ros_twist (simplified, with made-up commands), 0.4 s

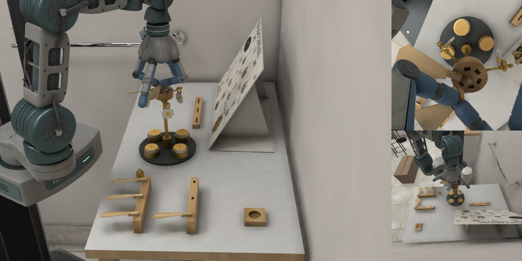R 322 266 205, 2 -9 -100, 97 26 0, 1, tips 0 -10 127, 123 0 138, 0 10 124, -125 0 137. Base. Camera 1058 -693 803, -47 72 -52, 85 53 -3

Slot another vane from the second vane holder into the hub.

twist: {linear: {x: 0.000, y: -0.001, z: -0.003}, angular: {x: -0.01, y: 0.01, z: 0.01}}
gripper: {position: 0.000}
thumb: {thumb_x: 0.000, thumb_y: 0.000, thumb_z: 0.000}
index: {index_x: 0.000, index_y: 0.000, index_z: 0.000}
middle: {middle_x: 0.000, middle_y: 0.000, middle_z: 0.000}
ring: {ring_x: 0.000, ring_y: 0.000, ring_z: 0.000}
cmd_vel: {linear: {x: 0.000, y: 0.000}, angular: {z: 0.000}}
